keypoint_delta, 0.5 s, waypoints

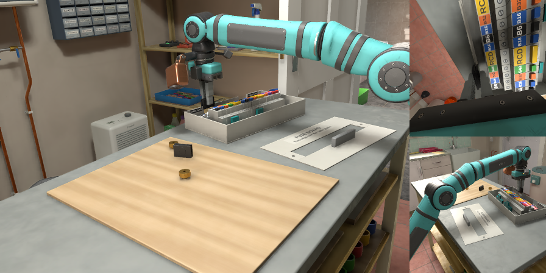R -8 306 1137, 3 100 3, 64 0 -77, 12. Base. Camera 377, -2 35 94, 100 6 0

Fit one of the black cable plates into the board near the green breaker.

R506524505500500485484500503 B500500500
